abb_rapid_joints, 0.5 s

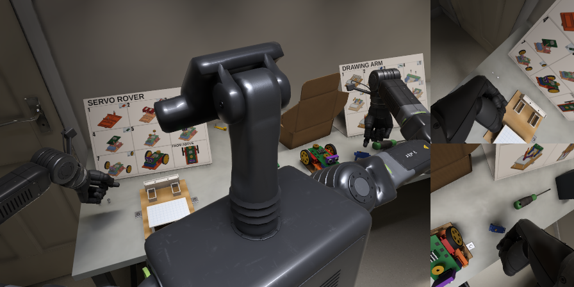R joints 138 99 -116 66 74 -112 44, 228 -683 95, -27 62 -74, 6 -75 -66, 0, tips 21 44 81, 18 47 124, 6 44 74, -10 40 66, -22 39 60. L joints 104 52 -98 109 88 -57 119, 510 116 118, -3 -80 -60, -61 -46 64, 0, tips 21 -44 80, 17 -48 125, 6 -43 74, -10 -40 66, -22 -39 60. Torso joints 226. Base. Camera -156 168 667, 70 -42 -57, -54 -84 -4
T_ROB_R: MoveAbsJ [138.2,99.1,-115.8,66.1,73.8,-112.0,43.7], vmax, fine, tool0;
T_ROB_R: g_MoveTo 0.0;
T_ROB_R: Set_thumb [20.8,43.9,80.5];
T_ROB_R: Set_index [17.6,47.3,124.4];
T_ROB_R: Set_middle [6.1,43.8,74.4];
T_ROB_R: Set_ring [-10.0,39.9,66.1];
T_ROB_R: Set_little [-22.2,38.6,59.7];
T_ROB_L: MoveAbsJ [104.4,52.3,-98.3,108.8,88.3,-57.5,119.5], vmax, fine, tool0;
T_ROB_L: g_MoveTo 0.0;
T_ROB_L: Set_thumb [21.0,-44.0,80.3];
T_ROB_L: Set_index [17.1,-48.1,124.6];
T_ROB_L: Set_middle [6.1,-43.5,74.3];
T_ROB_L: Set_ring [-10.1,-40.0,66.3];
T_ROB_L: Set_little [-22.3,-38.8,59.7];
Set_torso [226.1];
Set_base [0.0,0.0,0.0];

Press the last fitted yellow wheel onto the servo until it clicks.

T_ROB_R: MoveAbsJ [139.0,101.8,-120.7,70.2,89.4,-100.8,76.9], vmax, fine, tool0;
T_ROB_R: Set_thumb [20.7,43.9,80.6];
T_ROB_R: Set_index [17.5,47.9,124.9];
T_ROB_R: Set_middle [6.0,43.8,74.2];
T_ROB_R: Set_ring [-10.0,39.9,66.0];
T_ROB_R: Set_little [-21.5,38.6,60.4];
T_ROB_L: Set_thumb [21.0,-44.1,80.4];
T_ROB_L: Set_index [17.0,-47.9,124.8];
T_ROB_L: Set_middle [6.1,-43.2,73.9];
T_ROB_L: Set_ring [-9.9,-39.8,66.8];
T_ROB_L: Set_little [-22.2,-38.9,59.9];
